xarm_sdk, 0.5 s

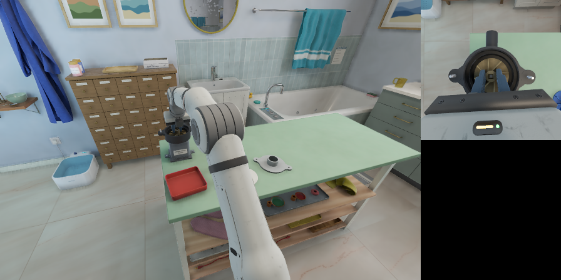R 791 130 973, 42 8 -90, 18 -98 -1, 23. Camera 11 132 1419, 81 -18 -55, -21 -98 0
arm.set_servo_cartesian([790.6, 130.4, 973.2, -179.6, -25.5, 9.9])
arm.set_gripper_position(179)

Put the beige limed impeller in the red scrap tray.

arm.set_servo_cartesian([790.7, 129.6, 980.7, -179.6, -25.5, 9.9])
arm.set_gripper_position(0)
